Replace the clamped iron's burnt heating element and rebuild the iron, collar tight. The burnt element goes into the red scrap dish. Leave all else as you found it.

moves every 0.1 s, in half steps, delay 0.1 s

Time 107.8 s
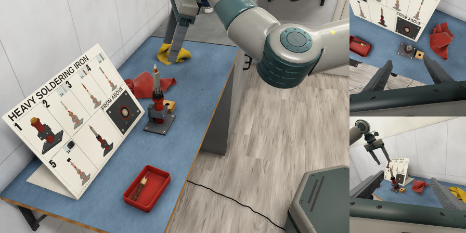C540 R574598537406507466469529591128e703610612 L493606455467594507486487598090e553574383

L575478485508500524500
L550486490
L527494496503500507500
hold
hold
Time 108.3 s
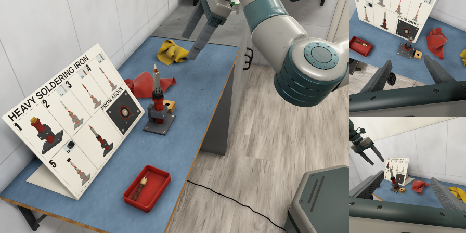C540 R574598537406507466469529591128e703610612 L505603452454588511488481597090e559575369

hold
hold
hold
hold
hold
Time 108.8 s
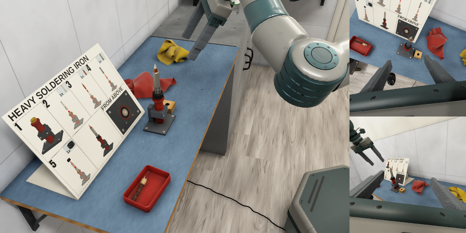C540 R574598537406507466469529591128e703610612 L505603452454588511488481597090e559575369

hold
hold
hold
hold
hold
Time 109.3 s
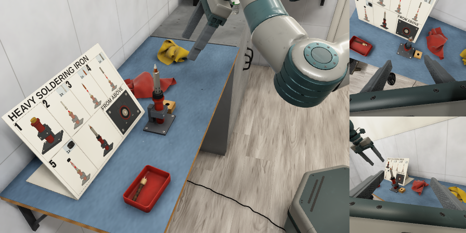C540 R574598537406507466469529591128e703610612 L505603452454588511488481597090e559575369

done
